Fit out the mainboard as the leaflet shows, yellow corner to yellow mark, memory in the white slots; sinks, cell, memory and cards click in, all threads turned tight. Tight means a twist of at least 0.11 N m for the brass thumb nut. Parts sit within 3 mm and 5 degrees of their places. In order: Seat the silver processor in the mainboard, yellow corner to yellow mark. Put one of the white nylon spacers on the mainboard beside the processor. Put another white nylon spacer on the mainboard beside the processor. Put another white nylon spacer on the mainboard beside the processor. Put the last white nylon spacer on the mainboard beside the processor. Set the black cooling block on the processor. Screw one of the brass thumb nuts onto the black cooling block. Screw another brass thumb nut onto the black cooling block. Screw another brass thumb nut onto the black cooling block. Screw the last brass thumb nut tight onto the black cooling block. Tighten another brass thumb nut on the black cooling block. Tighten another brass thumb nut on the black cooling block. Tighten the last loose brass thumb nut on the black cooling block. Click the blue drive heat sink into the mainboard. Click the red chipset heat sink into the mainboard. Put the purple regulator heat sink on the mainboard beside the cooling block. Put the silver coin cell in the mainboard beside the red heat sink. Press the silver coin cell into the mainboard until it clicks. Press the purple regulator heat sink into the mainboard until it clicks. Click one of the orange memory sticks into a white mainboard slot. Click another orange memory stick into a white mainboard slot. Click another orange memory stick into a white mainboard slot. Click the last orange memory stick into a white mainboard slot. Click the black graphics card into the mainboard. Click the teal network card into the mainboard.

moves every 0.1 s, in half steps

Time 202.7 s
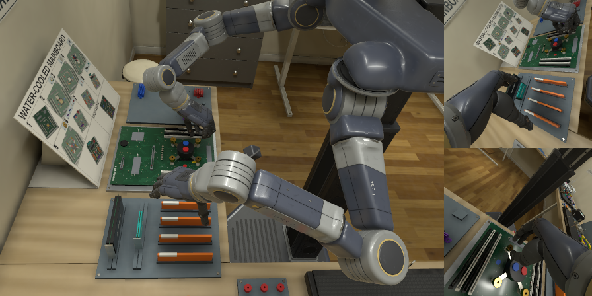C546 R499689444500600500600500506021t515529625i524564626m506564625r490540566l478539560e502633508 L496659357500600500576500435096t515512623i521394624m504394625r487393622l472396602e582638322

R502534502
R502530502e502506494
R502522502
R502512502
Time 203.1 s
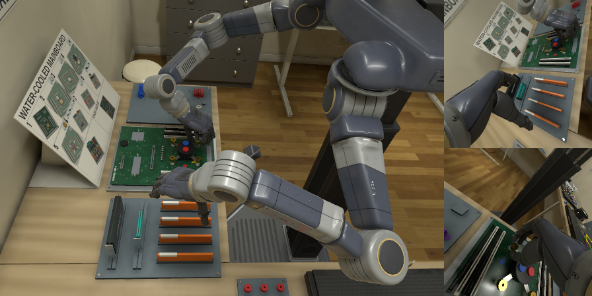C546 R499695444500600500600500506021t515529625i524564626m506564625r490540566l478539560e503635507 L496659357500600500576500435096t515512623i521394624m504394625r487393622l472396602e582638322

R502506502
hold
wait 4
R500498504
hold
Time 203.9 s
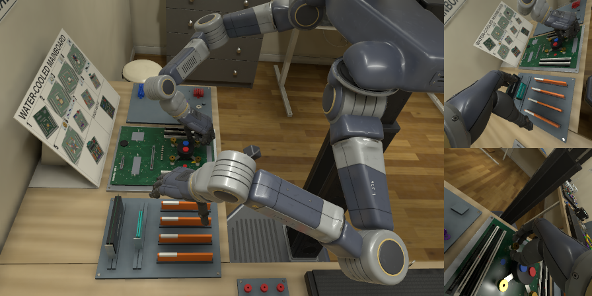C546 R499696444500600500600500506021t515529625i524564626m506564625r490540566l478539560e503635507 L496659357500600500576500435096t515512623i521394624m504394625r487393622l472396602e583638322

hold
R502500502
hold
Rt500505500i500495500m500496500
Ri500494500m500495500
R502500502500502500500t500505500i500494500m500495500
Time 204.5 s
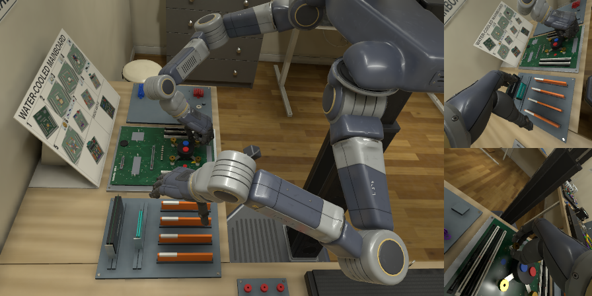C546 R499696444500600500600500505013t515532625i524559626m506561626r490540566l478539560e503635507 L496659357500600500576500435096t515512623i521394624m504394625r487393622l472396602e583638322

Rt500505500i500493500m500495500
R502498502500502500500t500500499i500493500m500500499
R502498502500504500500t500506498i499497498m500497498
Rt502516494i498494496m500493496r500500497l501500498
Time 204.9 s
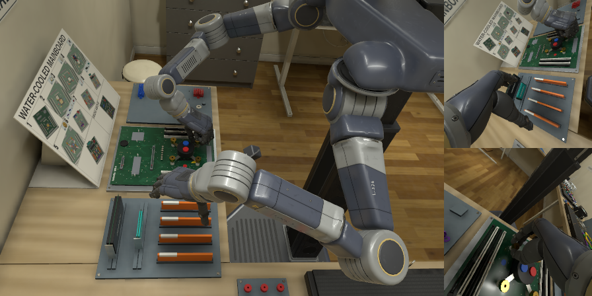C546 R499696444500600500600500503010t515533624i524556626m506559625r490540566l478539559e504636507 L496659357500600500576500435096t515512623i521394624m504394625r487393622l472396602e583638322

R502500502500502500500t502519494i497493496m500491497
R502498502500504500500r500500497l501500497
Rr500500497
R502498502500506500500m499492496r500500497l500500498
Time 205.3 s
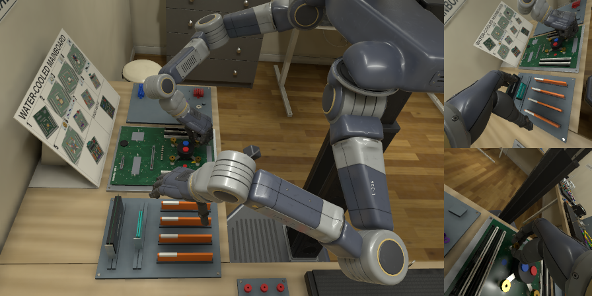C546 R499696445500600500600500501009t515534624i523557625m507559625r490540562l479540556e504636508 L496659357500600500576500435096t515512623i521394624m504394625r487393622l472396602e583638322

R502498502500528500500r500500497l500500498
R502498502498552502500e521518543
R504498502498564502500t504519494i498491497m500491496r500501497l500501498
R504498502500564500500t506521492i498490496m500489495l500501498
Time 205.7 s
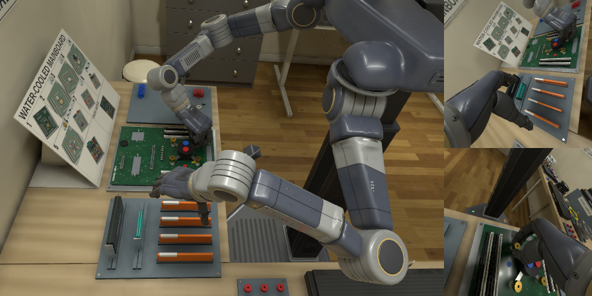C546 R499696445500600500593500463008t511535624i523555625m507560625r490540559l479540554e508640516 L496659357500600500576500435096t515512623i521394624m504394625r487393622l472396602e582638322

R502498500500564500500t508524491i498490496m499487494r500501498l500501498e537522547
R502498500500564500500t510524491i498492497r500501498l500501498
R500498498498564500500m499484493
R500498498498566500500t505523491r499501499e549526543
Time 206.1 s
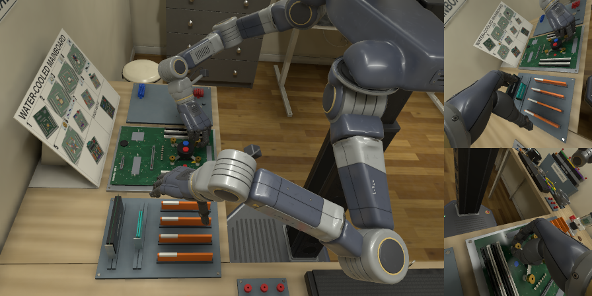C546 R500696445501600500565499424006t515536624i523553624m507561626r490542556l478541551e518645526 L496659357500600500576500435096t515512623i521394624m504394625r487393622l472396602e582638322

R498498498500566502500
R498498498500560502500
R496498498500538502500i499496498m497482491r500501499
R492498498500514502500t500520492i500496499m497480491
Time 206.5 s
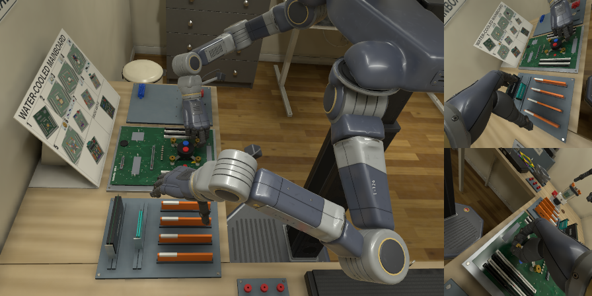C546 R501696445501600500535500406002t518539624i522550623m509561626r490542556l478541551e528650533 L496658357500600500576500435096t515512623i521394624m504394625r487393622l472396602e582638322

R492500498
hold
Rt499516494i499499499m495484492
R494500500500498502500t499506498m498495498
R494500500500496502500t500499500i500501500m500501500
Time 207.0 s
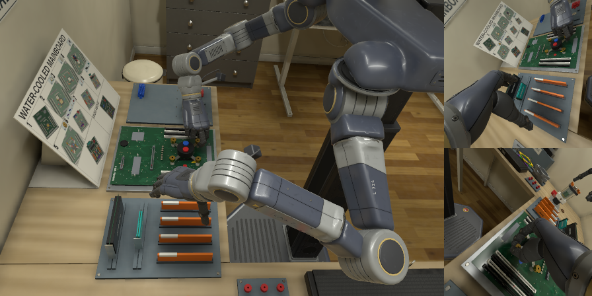C546 R501696445501600500535499406003t519537624i523550624m511560626r490543556l478541551e528650533 L496659357500600500576500435096t515512623i521394624m504394625r487393622l472396602e582638322

R492500500500492502500t500499500i500502500m501502500
R494500502500482502500t500498499i500503500m501503499
R496502502502446502500t499497499i500503499m501504499
R496502500502412502500t497493500i500509500m498504499r500499504l500499502e420458446
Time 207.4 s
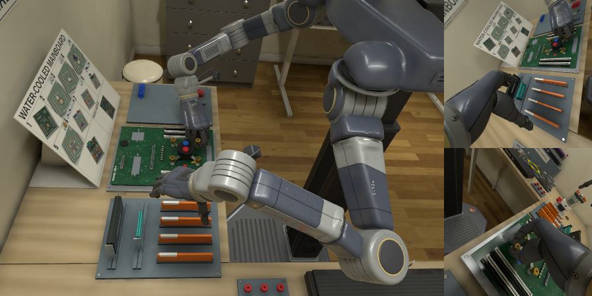C546 R500696445501600500553500415011t520534624i523555624m512564626r490543556l478541551e523648530 L496659357500600500576500435096t515512623i521394624m504394625r487393622l472396602e582638322

R496500500500396502500t496494501i500511501m497501500l501498505
R498498500500392500500t497497501i500510501m497499500r500498507l500499504
R504498500500392500500t498500500i500504501m497498500r500500504e433454412
R504498500500400500500i500499501r500500503l500500502
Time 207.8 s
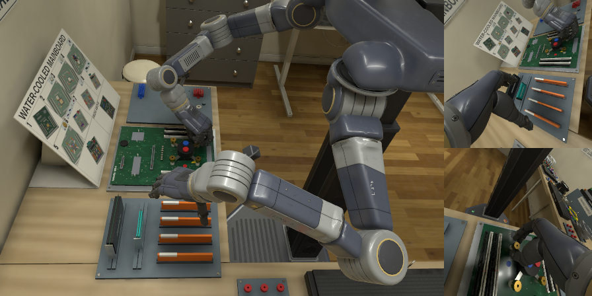C546 R499696444500600500598500478022t516529624i524567625m508565625r490541562l478540556e507638513 L496659357500600500576500435096t515512623i521394624m504394625r487393622l472396602e582638322

R502498502500438500500r500500502
Ri500498500m499500500r500499503
Rr500500502l501500502
Rr500500502
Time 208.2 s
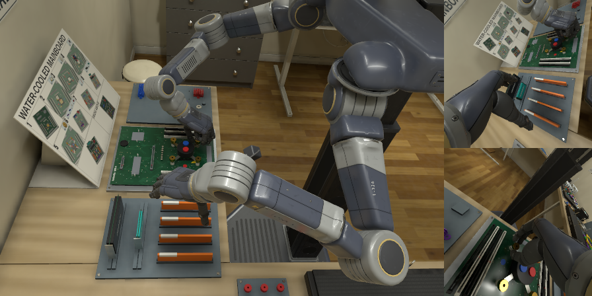C546 R499696444500600500600500506020t515530624i523564626m506565625r490540565l478540558e504635507 L496659357500600500576500435096t515512623i521394624m504394625r487393622l472396602e583638322

Rr500500501
R502500500l500499501
hold
R502500500
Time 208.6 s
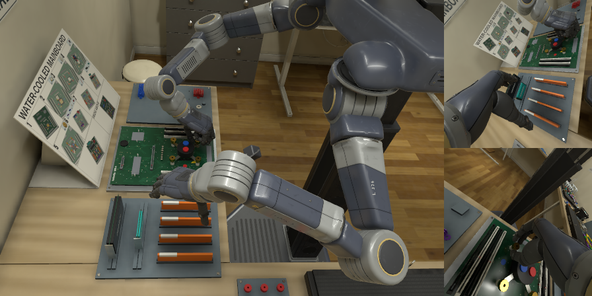C546 R499696444500600500600500505020t515530624i523564625m506565625r490540566l478539559e504636507 L496659357500600500576500435096t515512623i521394624m504394625r487393622l472396602e583638322

hold
hold
R502500502t500503500i500495500m500496500
Rt500504500m500495500
R502500502500502500500i500494500m500495500
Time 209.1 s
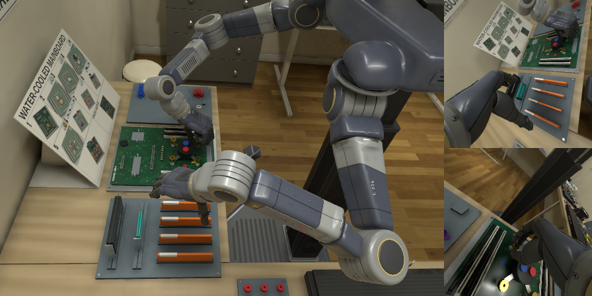C546 R499696444500600500600500505013t516532624i524560626m506561625r490540566l478539559e504636507 L496659357500600500576500435096t515512623i521394624m504394625r487393622l472396602e583638322

R502498502500504500500t499499500i500494500m500495500
Ri500498500m500495500
R502500502500502500500t501509498i499496498m500496498r500500499
R500500502500504500500t502519494i498493496m499494496r500500497l501501498
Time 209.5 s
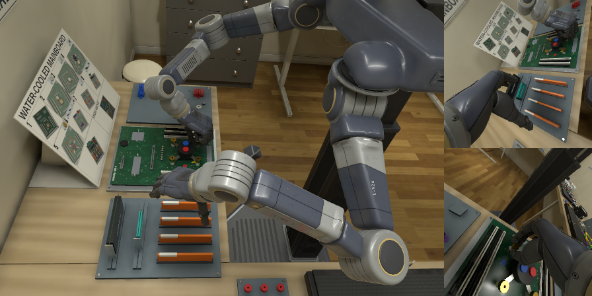C546 R499696444500600500600500503011t515532624i524557625m506558626r490540566l478539559e504636507 L496659357500600500576500435096t515512623i521394624m504394625r487393622l472396602e583638322

Rt502519494m499494496
R502498502500502500500t501516495r500500497l501501497
R502498502500506500500i499491497m500493497r500500497
R502498502500520500500r500500497l500500498
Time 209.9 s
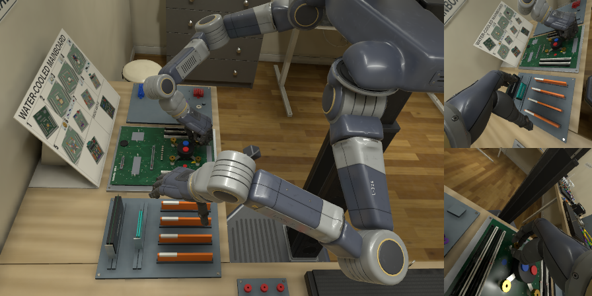C546 R499696444501600501600499498008t515534624i524558625m506558625r490540562l479540556e504636508 L496659357500600500576500435096t515512623i521394624m504394625r487393622l472396602e583638322

R502498502498534500500r500500497l500500498e511508528
R502498502498542502500
R504498502500542500500t503516494r500501497l500501498
R502498502500526500500
